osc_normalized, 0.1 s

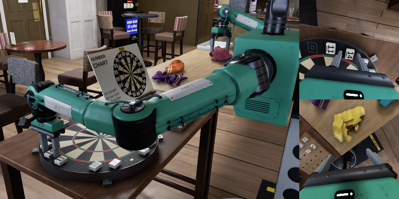R 393 -478 254, -1 0 -100, -48 -88 0, 110. L 627 572 40, 0 0 -100, 100 0 0, 46. Base. Camera -64 1085 545, 47 -80 -37, -86 -52 2

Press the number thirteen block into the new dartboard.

[0.000, 0.000, 0.000, 0.000, 0.000, 0.000, -1.00, -0.002, -0.031, 0.055, 0.000, 0.005, -0.014, 0.16, 0.000, 0.000, 0.000]
